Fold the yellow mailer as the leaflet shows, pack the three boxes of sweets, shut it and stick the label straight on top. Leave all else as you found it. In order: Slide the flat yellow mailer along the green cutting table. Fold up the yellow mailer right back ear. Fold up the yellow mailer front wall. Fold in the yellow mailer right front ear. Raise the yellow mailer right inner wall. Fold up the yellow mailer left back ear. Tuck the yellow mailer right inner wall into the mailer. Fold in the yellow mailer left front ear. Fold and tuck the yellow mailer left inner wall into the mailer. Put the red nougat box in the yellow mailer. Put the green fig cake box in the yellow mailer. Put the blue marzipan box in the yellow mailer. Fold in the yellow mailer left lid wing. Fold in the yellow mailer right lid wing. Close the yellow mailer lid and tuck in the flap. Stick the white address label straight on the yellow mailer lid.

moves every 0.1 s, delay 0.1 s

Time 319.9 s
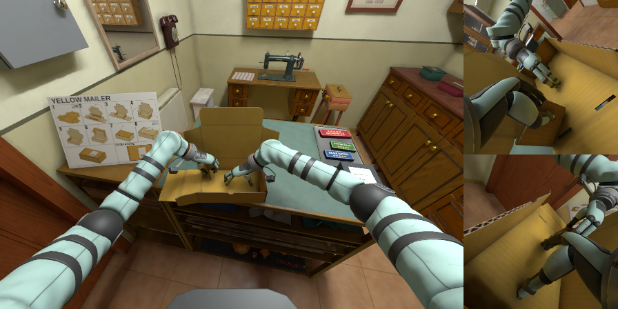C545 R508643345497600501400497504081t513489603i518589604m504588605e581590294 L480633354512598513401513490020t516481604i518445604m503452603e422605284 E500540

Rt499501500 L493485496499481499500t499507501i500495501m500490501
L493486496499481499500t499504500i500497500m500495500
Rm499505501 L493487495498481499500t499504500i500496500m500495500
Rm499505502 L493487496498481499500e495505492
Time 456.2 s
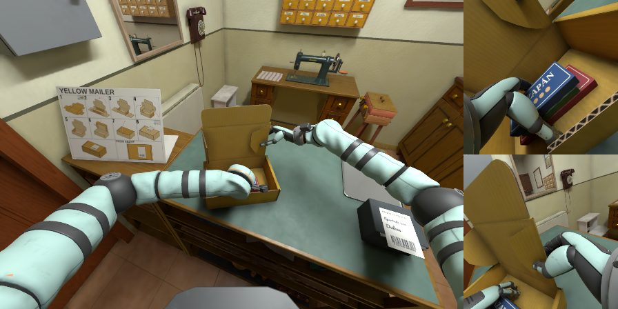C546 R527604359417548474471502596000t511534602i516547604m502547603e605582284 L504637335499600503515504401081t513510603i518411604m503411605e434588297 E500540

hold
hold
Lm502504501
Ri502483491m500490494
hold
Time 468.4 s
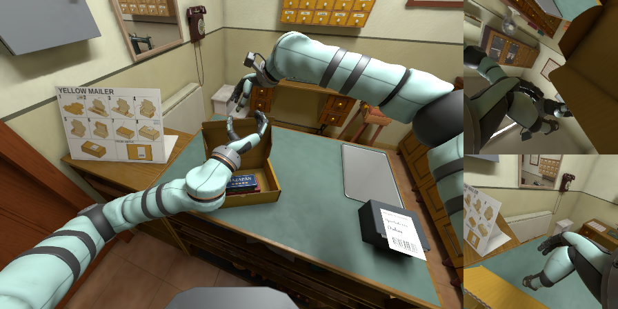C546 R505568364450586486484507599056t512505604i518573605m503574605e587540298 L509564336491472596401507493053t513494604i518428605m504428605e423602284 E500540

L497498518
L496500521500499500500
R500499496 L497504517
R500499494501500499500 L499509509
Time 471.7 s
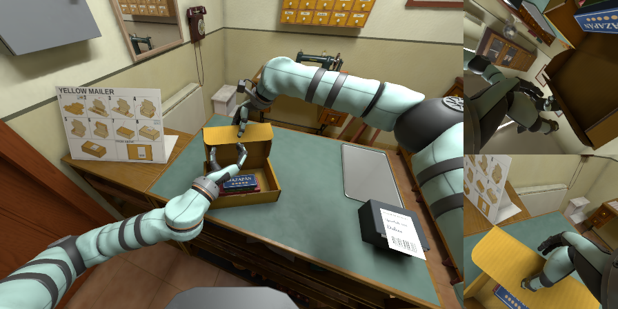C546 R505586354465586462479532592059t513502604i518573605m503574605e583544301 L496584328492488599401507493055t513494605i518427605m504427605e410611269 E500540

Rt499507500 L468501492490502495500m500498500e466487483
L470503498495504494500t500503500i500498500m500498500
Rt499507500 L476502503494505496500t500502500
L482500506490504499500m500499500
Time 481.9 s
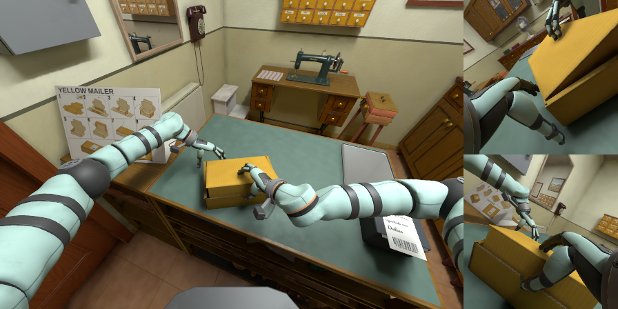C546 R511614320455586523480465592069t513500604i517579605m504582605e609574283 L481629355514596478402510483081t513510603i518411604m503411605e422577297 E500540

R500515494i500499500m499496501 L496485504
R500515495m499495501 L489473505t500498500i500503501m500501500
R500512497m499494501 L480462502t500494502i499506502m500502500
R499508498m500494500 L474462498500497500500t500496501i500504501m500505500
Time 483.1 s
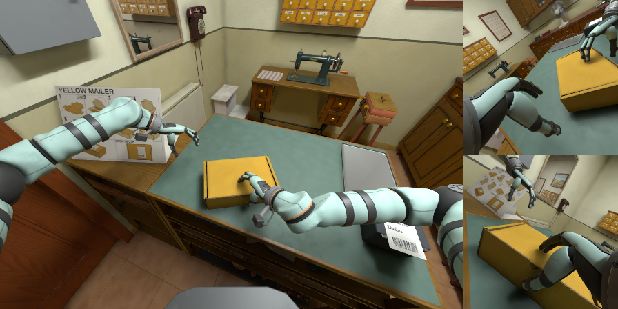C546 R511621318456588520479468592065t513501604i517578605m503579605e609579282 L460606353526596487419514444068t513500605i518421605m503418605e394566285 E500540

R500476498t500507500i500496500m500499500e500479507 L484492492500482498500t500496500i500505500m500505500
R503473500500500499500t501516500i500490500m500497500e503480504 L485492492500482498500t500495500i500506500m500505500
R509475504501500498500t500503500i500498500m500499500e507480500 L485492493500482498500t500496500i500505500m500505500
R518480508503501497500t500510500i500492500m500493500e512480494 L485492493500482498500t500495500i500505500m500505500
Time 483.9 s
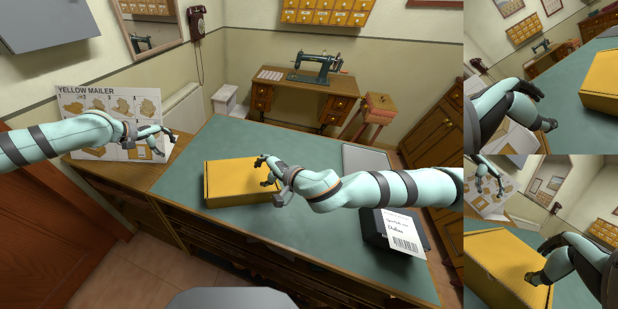C546 R525606326465589529480463591045t513511604i517568605m503570605e616562279 L446600348534594505464519409046t513490605i518432605m503431605e378553268 E500540

R540492520508504493500t500502500i500497500m500495500 L485493493500481498500t500496500i500504500m500505500
R540493520507504493500t500502500i500496500 L485493493500481498500t500496500i500505500m500505500
R540493519507505493500m500495500 L485493493500482498500t500496500i500504500m500505500
R539493519507505493500t500503500i500496500m500495500 L487493494500484498500t500496500i500504500m500505500
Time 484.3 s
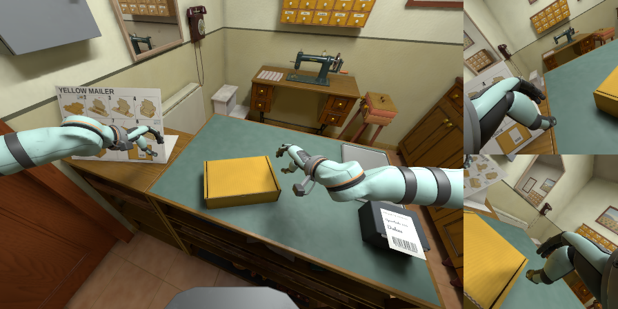C546 R543603335476588541481455587036t513516604i517564605m503565605e624556270 L439598345534593516492519402036t513486605i518438605m503437605e375549261 E500540

R538492519507504493500t500501500i500498500m500497500e508488486 L491495496500488499500t500496500
R533493517506504494500t500510498i500493499m500497499 L495496497500493499500t500498500m500501500
R524495512505503496500t500501500i500498500m500498500 L498498498t500491498i500506499m500503499
R514496506503502498500t500506499i500496499m500497499 L500499499500499500500t500498500i500501500m500501500
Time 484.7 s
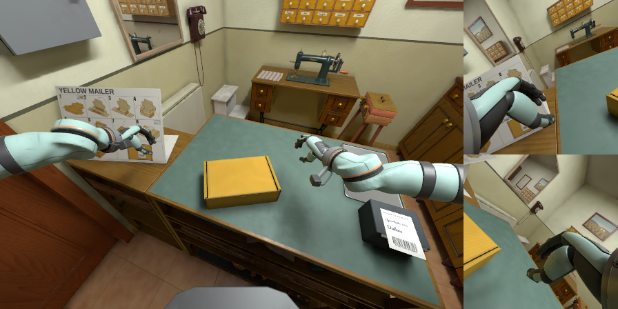C546 R559601344487586550482449584027t513521604i517559605m503561605e627551264 L436596344533592521507520402029t513482605i518441605m504440605e373548258 E500540

Rt501514497i500491498m500494499 Lt500496500i500503500m500502500
R501499499t500501500i500499500m500500501 Lt500502501i500497501m500499501
Rt501507499i500495500m500497500 Li500498500m500499500
Rt499491502i500506502m500502501
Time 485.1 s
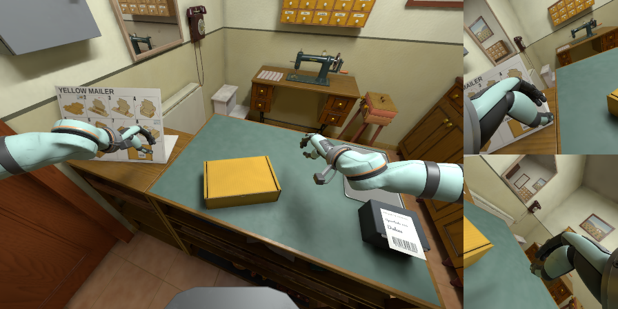C546 R561600345489585551482447583016t513528603i517554604m503558605e628551262 L436596344533592521508520402024t513479604i518443605m504442605e373548258 E500540

B498500496
B491502483
R500498498 L500498498 B480506466
B471509452
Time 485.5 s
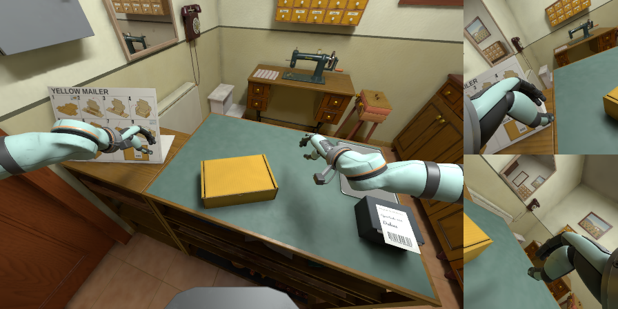C546 R561601344489585551482448584026t512521604i517559606m503559605e628551263 L436597343533592520507519402026t513480605i518441605m504441605e373548255 E500540

B466511442
B463512437
B463511438
B468510445
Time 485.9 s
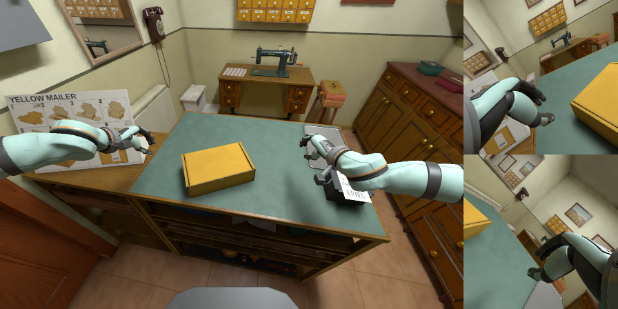C546 R561600345489585552482447583026t512520604i517559606m503559605e627551268 L436596344533592521507520402026t513480605i518441605m504441605e372548257 E500540

B475508456
B484505472
B494502489
hold
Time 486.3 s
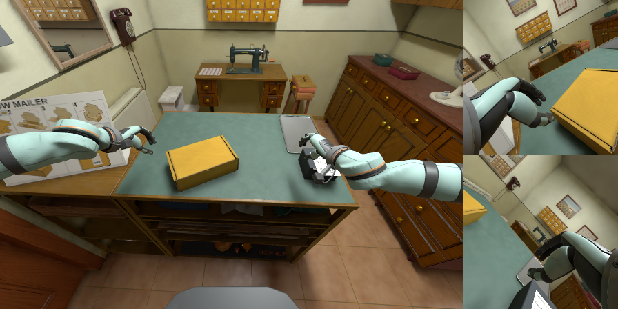C546 R561600346489585552482447583026t512520604i517559606m503559605e628551265 L436596345533592521508520402026t513480605i518441605m504441605e373549260 E500540

hold
hold
hold
hold
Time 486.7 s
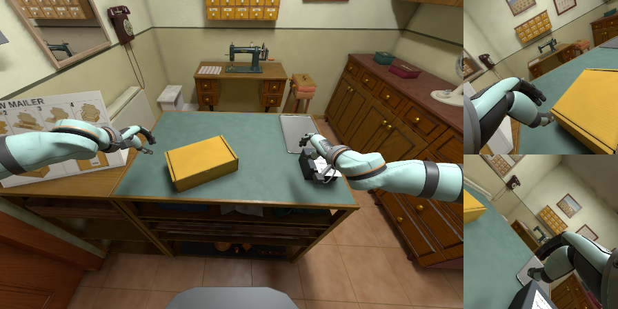C546 R561600345489585551482448583026t512520604i517559606m503559605e628551261 L436596344533592521507519402026t513480605i518441605m504441605e373548257 E500540

hold
hold
hold
hold
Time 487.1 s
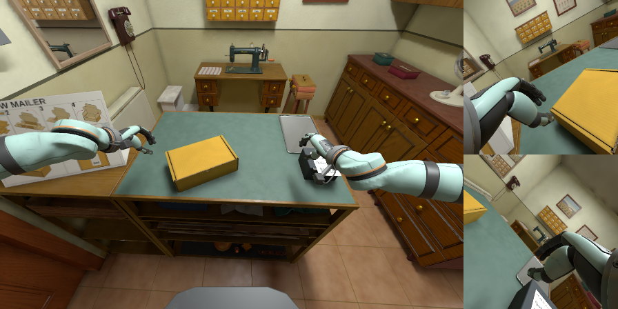C546 R561600345489585551482447583026t512520604i517559606m503559605e628551262 L436596344533592521507520402026t513480605i518441605m504441605e373548258 E500540

hold
Re503513496
Re503525494
Re503529493
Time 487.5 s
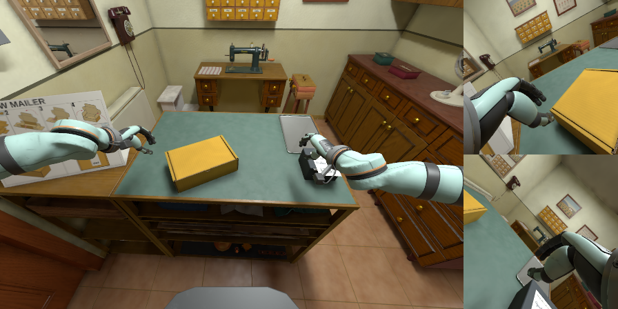C546 R561600345489585551482448583026t512520604i517559606m503559605e629553261 L436596344533592521507520402026t513480605i518441605m504441605e373548258 E500540

Re501533493
Re499537492
Re496539492
Re493542492
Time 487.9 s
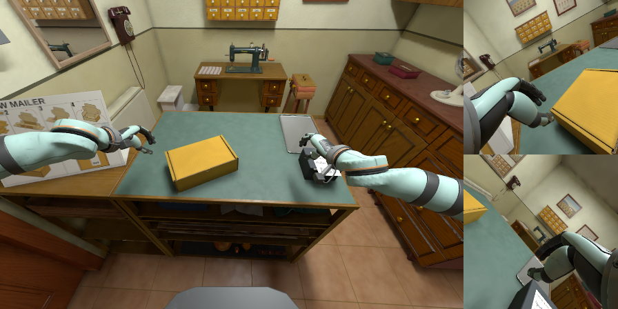C546 R561600345489585551482448583026t512520604i517559606m503559605e629567258 L436596344533592521507520402026t513480605i518441605m504441605e373548258 E500540

Re490546492
R499498499e485549492
Re481546493
R500499499e487528496
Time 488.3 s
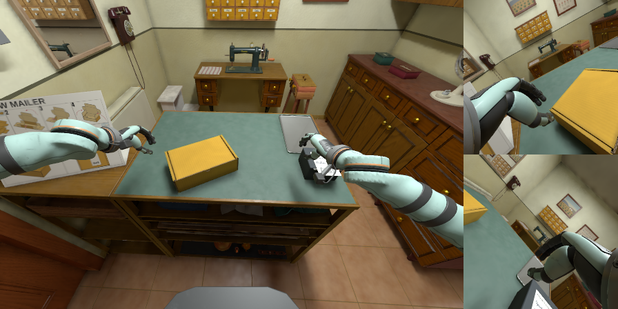C546 R561600345488585551482448583026t512520604i517559606m503559605e625586254 L436596344533592521507520402026t513480605i518441605m504441605e373548258 E500540

Re495510499
R500498499
hold
hold
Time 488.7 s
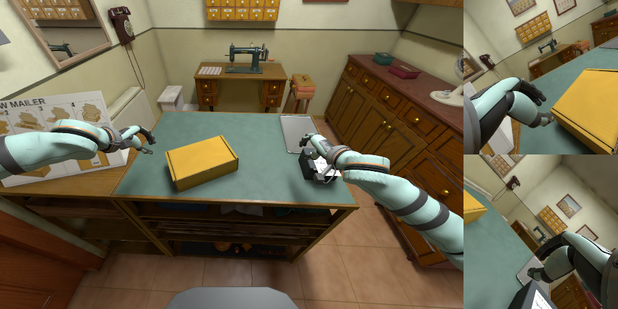C546 R561600345489585551482448583026t512520604i517559606m503559605e622593253 L436596344533592521507520402026t513480605i518441605m504441605e373548258 E500540

R497502497501497501500
R493506495501493502500
R488511492502489502500
R484515490504486503500
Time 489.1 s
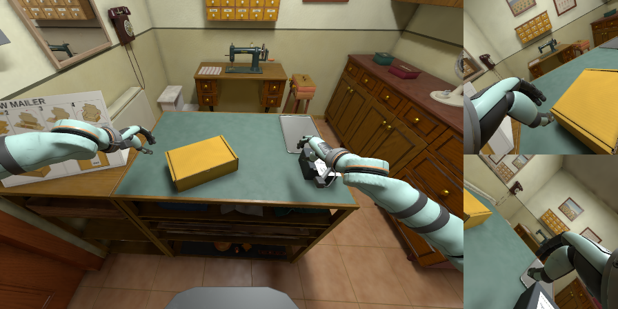C546 R559602344484584551477446581026t512520604i517559606m503559605e623593251 L436596344533592521507520402026t513480605i518441605m504441605e373548258 E500540

R484515489505485505500
R486513489507485506500
R489510489510487506500
R492507489512490507500
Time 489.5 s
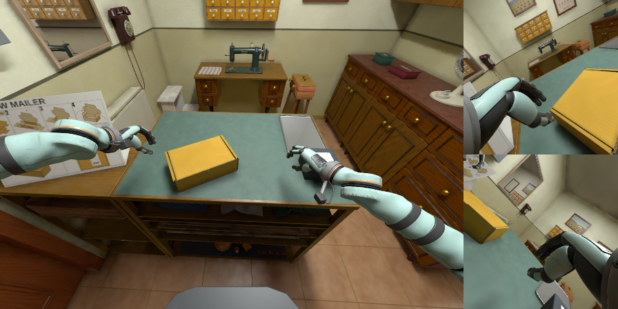C546 R552609339466577554465437569027t512520604i517559606m503559605e624595246 L436596344533592521507520402026t513480605i518441605m504441605e373548258 E500540

R496505489514494508500
R502503490515497508500
R507501490515500508500
R511501491515504508500
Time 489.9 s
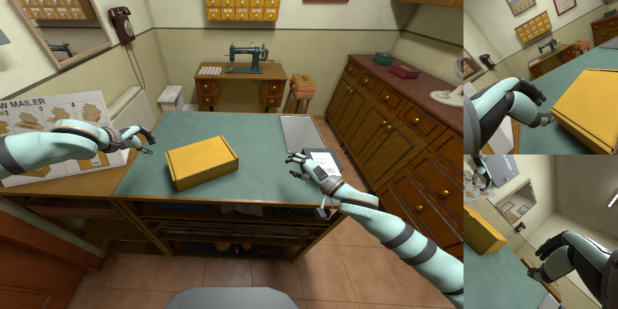C546 R551611336454560565468420551027t512520604i517559606m503559605e621603237 L436596344533592521507520402026t513480605i518441605m504441605e373548258 E500540

R515501493515507507500
R519501493514509506500
R522502492512512505500
R524503492511514504500
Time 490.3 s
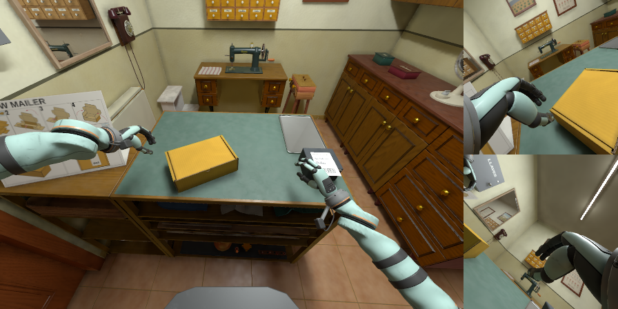C546 R558611333457540581481408535027t512520604i517559606m503559605e611615224 L436596344533592521507520402026t513480605i518441605m504441605e373548258 E500540

R526503492510515503500
R527505491509515503500
R528506489507516502500
R529507488506517502500
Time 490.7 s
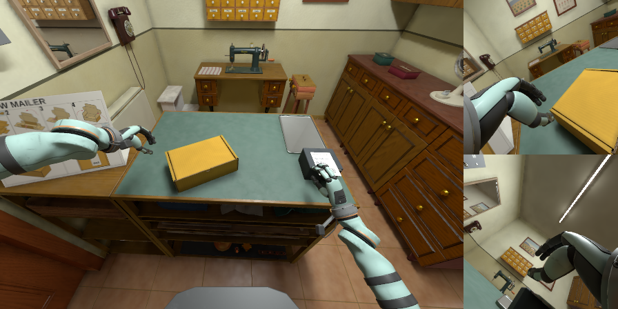C546 R571613330476526593492403525027t512520604i517559606m503559605e597624213 L436596345533592521507520402026t513480605i518441605m504441605e373548258 E500540

R529508488505517501500
R528507488505516501500
R522505491504513501500
R515504494502509501500
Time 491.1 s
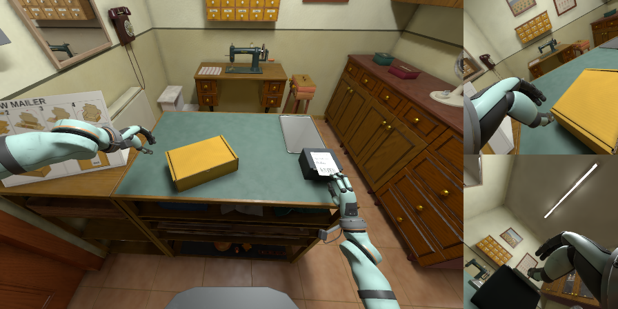C546 R584616325499518598499402518027t512520604i517559606m503559605e582628206 L436596345533592521507520402026t513480605i518441605m504441605e373548258 E500540

R508501497501505500500
hold
R500499499
hold
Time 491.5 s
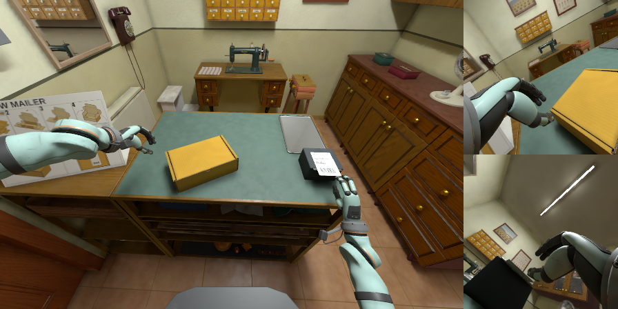C546 R587617324505517598500401517027t512520604i517559606m503559605e578629205 L436596345533592521507520402026t513480605i518441605m504441605e373549258 E500540

hold
R501501503
R501505507500500501500t500501500i500499500m500499500
R501507513
R501507517t500502500i500497500m500497500
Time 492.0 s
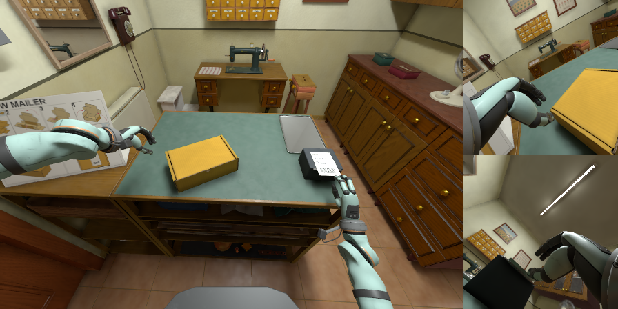C546 R587619326505517598501401517026t512520604i517559606m503559605e577630207 L436596345533592521507520402026t513480605i518441605m504441605e373549259 E500540

R502505518t501504499i500496499m500499499
R502502517t500502500i500498500m500498500
R501499512t500503500i500497500m500499500
R501498507t501507499i500495499m500497500
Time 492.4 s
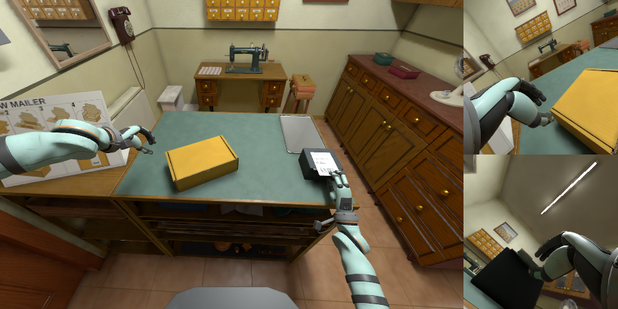C546 R587621334505517598501401517021t513523604i517555605m503557605e578631215 L436596345533592521507520402026t513480605i518441605m504441605e373549258 E500540

Rt500501500i500499500m500499500
R500499500t500499500i500502500
Rt500499500i500499500m500498500
Rt500503500i500495500m500495500
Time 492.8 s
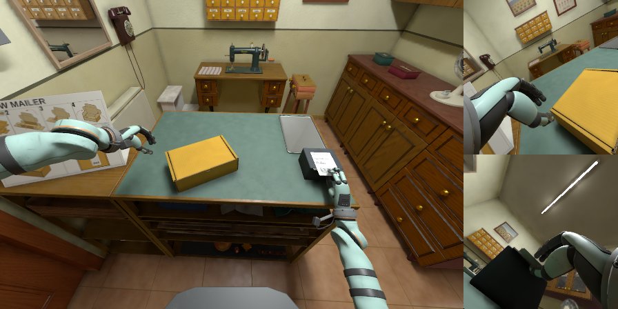C546 R587621336505517598501402517016t513526604i517553605m503555605e578631217 L436596345533592521507520402026t513480605i518441605m504441605e373548258 E500540

Ri500495500
Ri500495500m500495500
Rt500503501i500495500m500495500
Ri500495500m500495500
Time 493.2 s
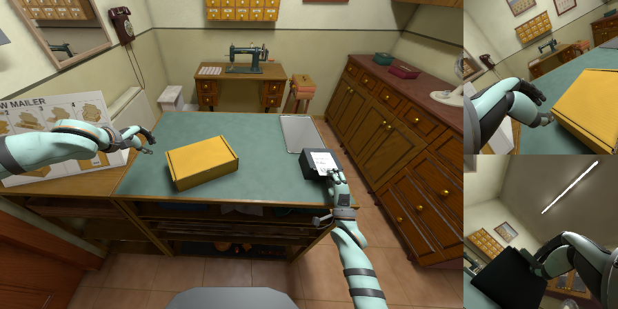C546 R587621336505517598501402517009t513528604i517549605m503550605e578631217 L436596345533592521507520402026t513480605i518441605m504441605e373548258 E500540

Rt500503500i500495500m500495500
Rt500505500i500495500m500495500
Rt499506500i500499500m500496500
Ri500500499m500500499
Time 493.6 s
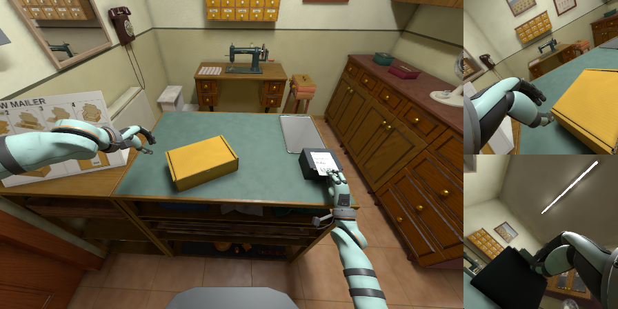C546 R587621336505517598501401517001t513531605i517545606m503545606e578631217 L436596345533592521507520402026t513480605i518441605m504441605e373548258 E500540

Rt500503499i500495499m500498499
Rt501509496i500491497m500496498
Rt502514493i499488495m501493497
Rt502516493i498486494
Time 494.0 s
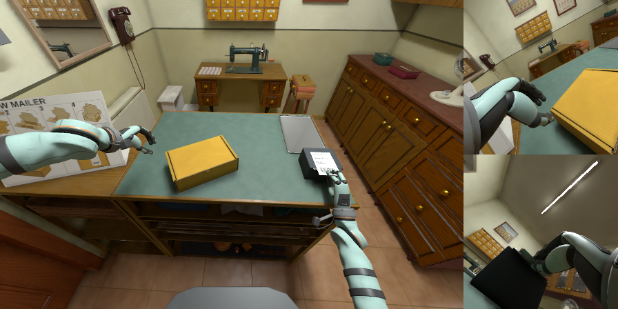C546 R587621336505517598501401517000t513533605i518544606m503544606e578631217 L436596345533592521507520402026t513480605i518441605m504441605e373549258 E500540

hold
hold
Rt501514494
hold
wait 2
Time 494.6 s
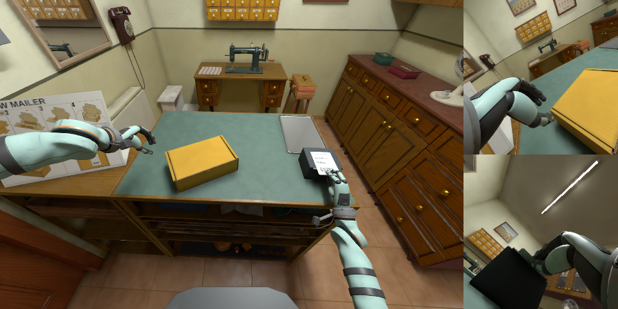C546 R587621336505517598501401517000t513535604i519543606m504544605e578631217 L436596344533592521507520402026t513480605i518441605m504441605e373548258 E500540

hold
R501498495
R500495494
R500490491
R500485487
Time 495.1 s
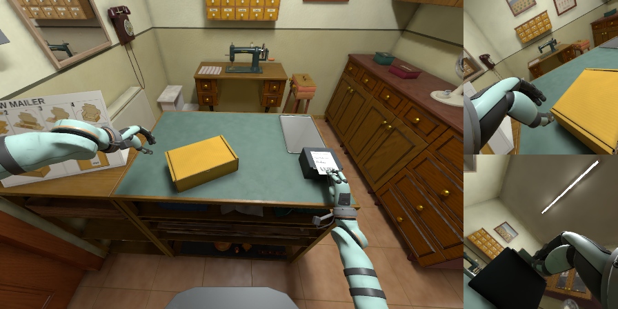C546 R587620336505517598501402517000t513534604i519542606m504543605e578631216 L436596344533592521507519402026t513480605i518441605m504441605e373548257 E500540

R500480483
R500475485
R499469488
R500466490
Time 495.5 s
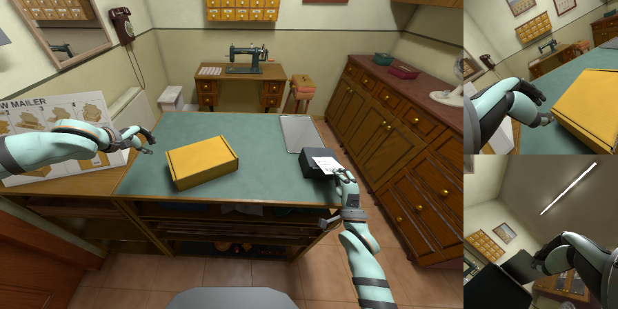C546 R587611330505518598501402518000t513534604i519542605m504543605e579630212 L436596345533592521507520402026t513480605i518441605m504441605e373548259 E500540

R500470492
R500477494t503514494
R501487497
R501495498
